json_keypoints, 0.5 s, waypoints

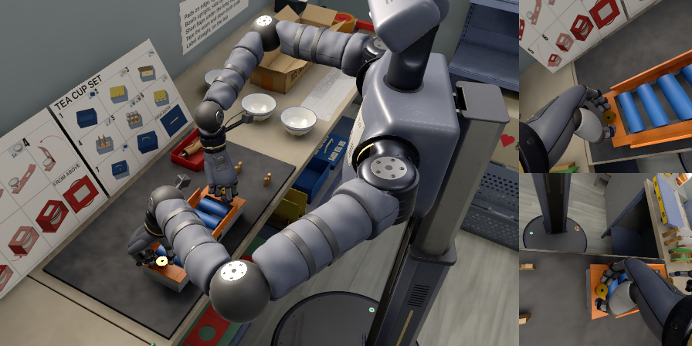R 434 -35 90, 18 -23 -96, -58 76 -29, 33, tips 15 23 125, 24 70 125, 7 71 125, -10 40 66, -21 39 60. L 525 221 89, -29 4 -96, -95 12 29, 32, tips 15 -23 124, 23 -70 125, 6 -70 125, -10 -40 66, -21 -39 60. Base. Camera 206 921 1055, 10 -73 -68, -99 -17 3
{"right": {"points": [412.8, -7.2, 204.5, 449.3, -55.0, 97.4, 419.0, -14.7, 82.0], "thumb": [14.5, 22.7, 124.5], "index": [23.5, 70.2, 125.2], "middle": [6.5, 70.6, 125.0], "ring": [-9.6, 40.3, 66.1], "little": [-21.3, 39.3, 59.6]}, "left": {"points": [559.7, 216.5, 203.5, 500.0, 224.1, 96.4, 549.6, 217.8, 81.1], "thumb": [15.2, -23.0, 124.1], "index": [23.3, -70.2, 125.0], "middle": [6.5, -70.4, 125.1], "ring": [-9.7, -40.1, 65.9], "little": [-21.2, -39.1, 59.7]}, "base": [0.0, 0.0, 0.000]}

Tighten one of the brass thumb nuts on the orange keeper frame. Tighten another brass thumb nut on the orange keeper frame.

{"right": {"points": [398.9, -42.6, 204.1, 458.4, -31.4, 97.2, 409.1, -40.5, 81.7], "thumb": [13.9, 22.9, 123.8], "index": [23.5, 70.3, 125.2], "ring": [-9.7, 40.4, 65.9], "little": [-21.3, 39.5, 59.3]}, "left": {"points": [544.3, 250.6, 203.6, 510.8, 200.8, 96.4, 539.0, 242.2, 81.1], "thumb": [14.5, -23.6, 124.1], "index": [23.4, -69.9, 125.0], "middle": [6.2, -70.2, 125.1], "ring": [-9.8, -40.0, 65.5], "little": [-21.0, -39.5, 59.4]}, "base": [0.1, 0.0, 0.000]}
